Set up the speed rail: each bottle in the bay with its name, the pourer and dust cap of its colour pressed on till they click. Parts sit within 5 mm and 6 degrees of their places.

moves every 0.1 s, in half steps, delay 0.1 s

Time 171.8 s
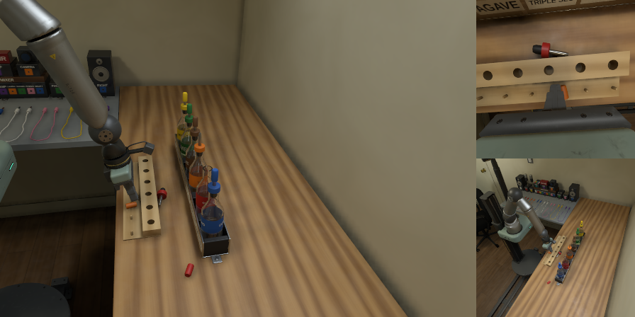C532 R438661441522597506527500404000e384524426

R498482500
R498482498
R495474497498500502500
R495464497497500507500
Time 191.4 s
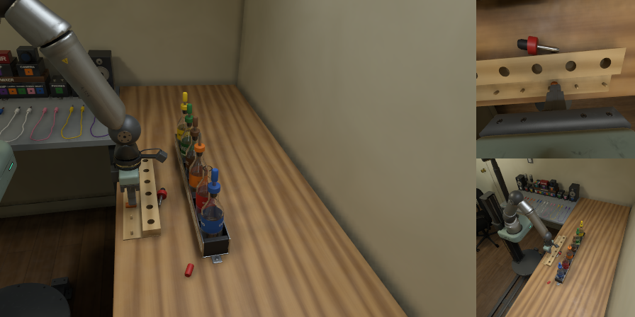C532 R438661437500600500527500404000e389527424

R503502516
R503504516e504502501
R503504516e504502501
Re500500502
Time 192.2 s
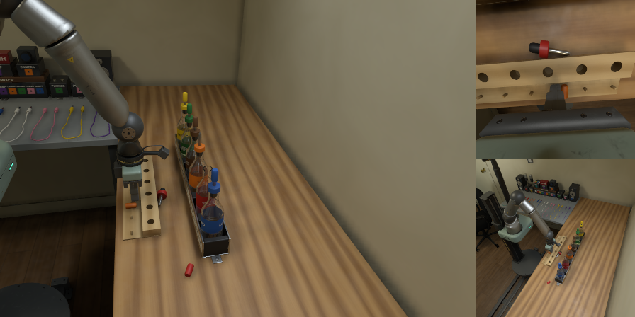C532 R438661441500600500527500404000e389527426

R500480500
R500470500498500502500
R502462500497502507500
R508458499498506511500
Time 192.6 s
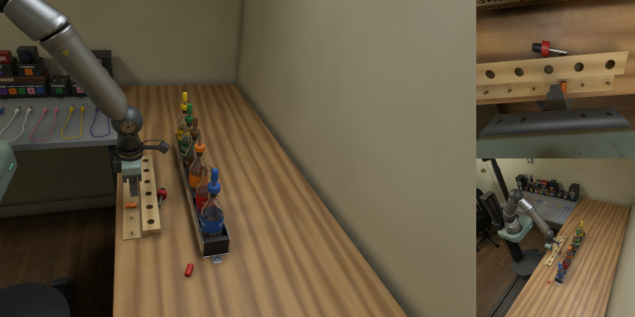C532 R438656441499600500527500404000e386525426

R510462496497510517531
R509476494495510519500
R507492495497510517500
R504504497498506511500
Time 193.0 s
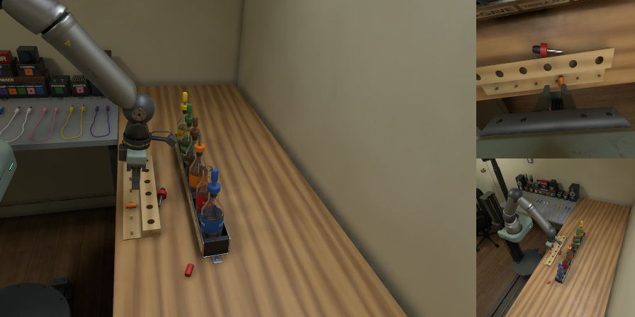C532 R440648440488599497521500402031e386525426

R500508498499502504500
R498508500
hold
hold
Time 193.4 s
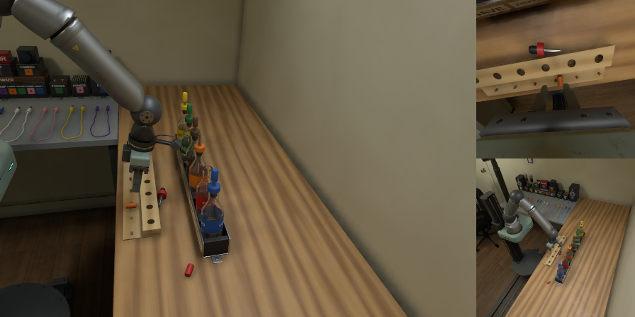C532 R440649440483598497518500402031e389527426

hold
hold
R497490496501498496500
R494480491502494489500
R492478485504492485500
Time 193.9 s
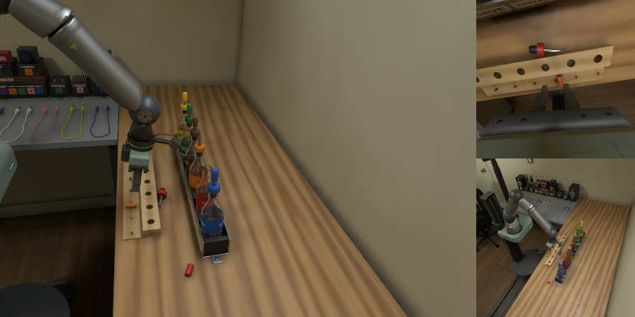C532 R440648439485599497520500402031e388526426

R491482483503492483469
R491488483503492483500
R492496487504492487500
R496504490503496493500
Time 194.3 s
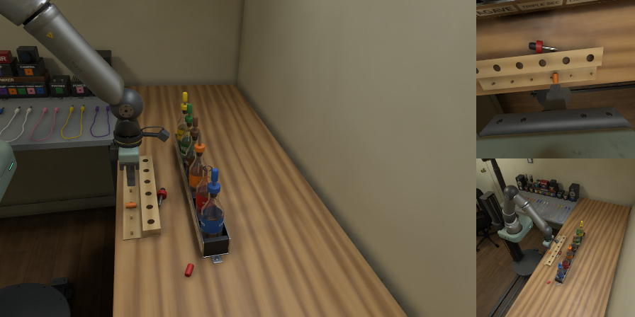C532 R438644436498600499526500403000e379520424

R499508496
R500508500
hold
hold
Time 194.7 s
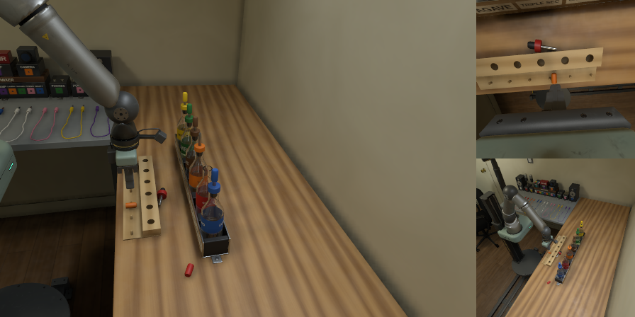C532 R438646435500600500527501404000e379520422

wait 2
R500514500500500498500
R500530500
R500546500
R500554498498500500500
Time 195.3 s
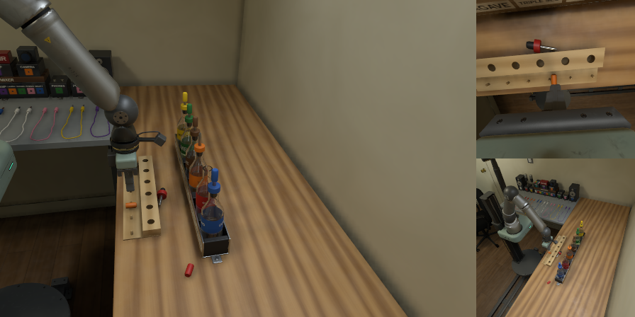C532 R438649435500600500527500404000e381521423

R500548500
R500534500
R500524500
R500518500
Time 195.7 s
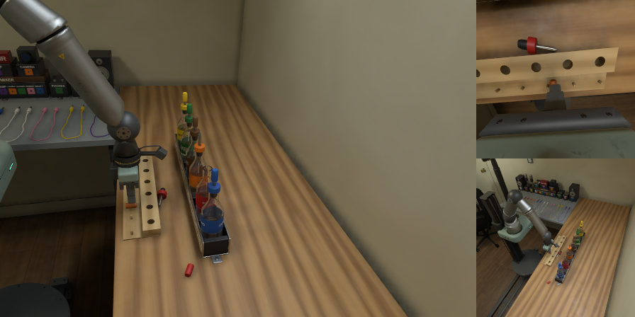C532 R438659435500600499527499404000e387526424

hold
R500502500
R501502506
R500502512
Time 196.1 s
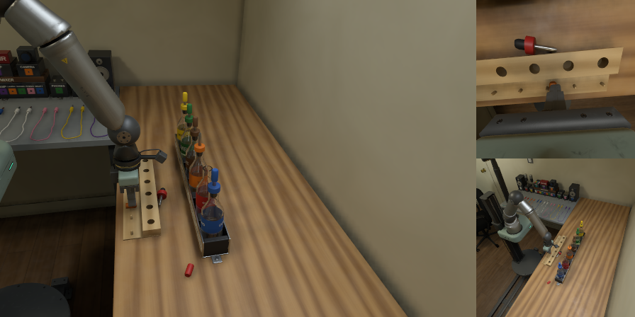C532 R438661435500600499527499404000e389527424

R501504516
R503504518
R503504518
R501504518
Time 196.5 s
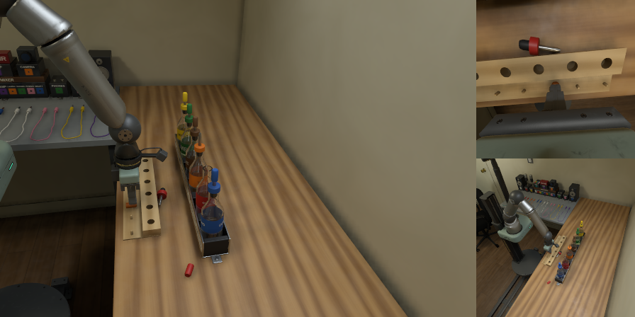C532 R438661437500600499527499404000e389527426

R501502516
R500504514
R501502508
hold
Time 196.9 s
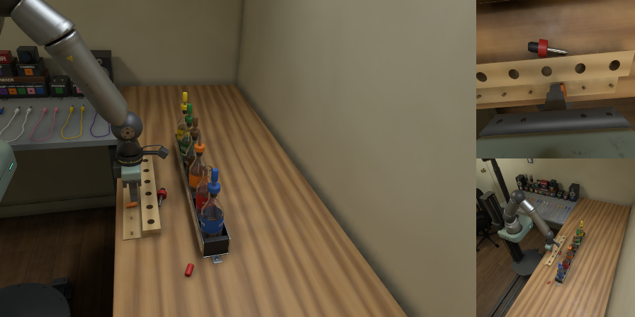C532 R438661441500600499527499404000e389527428

R500492502
R500486500
R500484500
R500482500
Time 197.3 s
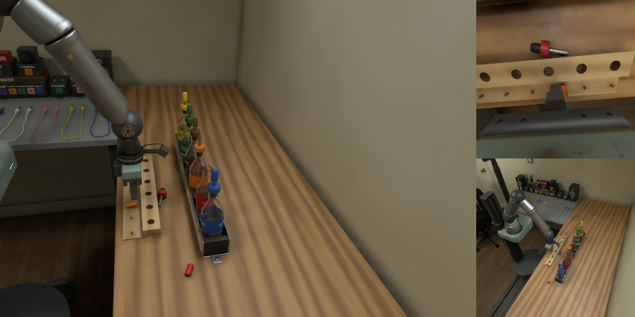C532 R438660441500600499527499404000e388527428

R502470500500500502500
R504460497499502506500
R506458497498504512500
R508462497497506517531
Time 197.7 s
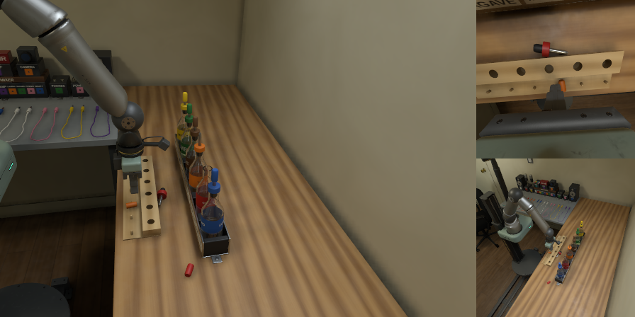C532 R439653441498600499526500404000e385524427

R510476496495506517500
R508492497495506517500
R504504497498504512500e519516495
R500508498
